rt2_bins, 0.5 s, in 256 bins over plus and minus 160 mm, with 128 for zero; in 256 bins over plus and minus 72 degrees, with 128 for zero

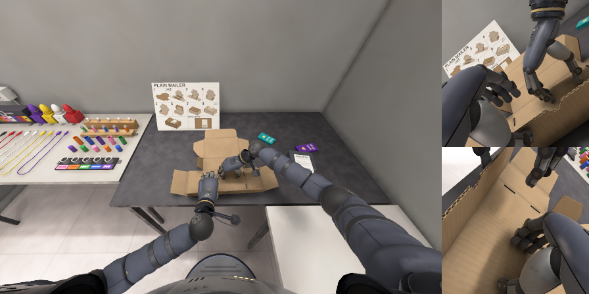R 513 -47 17, 1 0 -100, -3 100 0, 51, tips 15 13 124, 21 78 125, 4 79 125, -12 79 122, -28 82 109. L 431 26 79, 52 -4 -85, -85 7 -52, 51, tips 15 -13 124, 21 -79 125, 4 -79 125, -12 -79 121, -28 -82 109. Base. Head 0 48. Camera 123 0 672, 67 0 -74, 0 -100 0

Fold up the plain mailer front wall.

0 128 128 128 128 128 128 124 128 129 128 128 128 128 128 128 128 128 128 128 128 128 128 168 130 117 129 141 128 169 128 127 129 128 128 128 128 128 128 128 128 128 128 128 128 128 128 128 128 128
